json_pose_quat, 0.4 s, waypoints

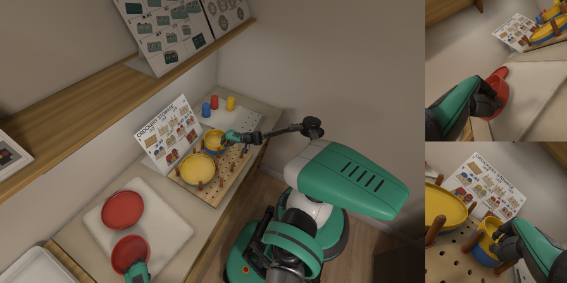R 531 -203 984, 40 4 -92, 91 9 40, 0, tips 17 39 124, 23 56 125, 2 49 125, -12 51 121, -27 59 109. L 468 507 965, 36 -20 -91, -79 46 -41, 0, tips 19 -45 123, 17 -59 125, 4 -52 125, -12 -49 120, -27 -57 108. Base. Camera 190 495 1895, 34 -56 -75, -83 -55 4
{"right": {"position": [0.531, -0.203, 0.984], "rotation": [0.137, 0.657, 0.726, 0.150], "gripper": 0.000, "thumb": [0.017, 0.039, 0.124], "index": [0.023, 0.056, 0.125], "middle": [0.002, 0.049, 0.125], "ring": [-0.012, 0.051, 0.121], "little": [-0.027, 0.059, 0.109]}, "left": {"position": [0.468, 0.507, 0.965], "rotation": [0.110, -0.490, 0.846, -0.180], "gripper": 0.000, "thumb": [0.019, -0.045, 0.123], "index": [0.017, -0.059, 0.125], "middle": [0.004, -0.052, 0.125], "ring": [-0.012, -0.049, 0.120], "little": [-0.027, -0.057, 0.108]}, "base": [0.000, 0.000, 0.000]}

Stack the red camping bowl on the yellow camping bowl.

{"right": {"position": [0.530, -0.204, 0.987], "rotation": [0.140, 0.660, 0.723, 0.151], "gripper": 0.005, "thumb": [0.017, 0.035, 0.124], "index": [0.023, 0.059, 0.125], "middle": [0.002, 0.053, 0.125], "ring": [-0.012, 0.055, 0.122], "little": [-0.027, 0.063, 0.109]}, "left": {"position": [0.476, 0.444, 1.030], "rotation": [0.109, -0.491, 0.845, -0.183], "thumb": [0.015, -0.075, 0.106], "index": [0.020, -0.037, 0.116], "middle": [0.004, -0.044, 0.120], "ring": [-0.012, -0.048, 0.119], "little": [-0.027, -0.057, 0.109]}}
